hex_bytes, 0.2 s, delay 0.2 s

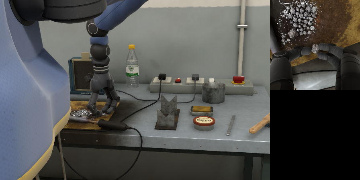R -145 548 1479, 0 100 0, 62 0 79, 18, tips 0 -22 159, 15 19 160, -15 19 160. Camera 555, -1 29 96, 100 3 0

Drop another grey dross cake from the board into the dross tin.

80180674A800800800E718008108028007F37F68007F37F7
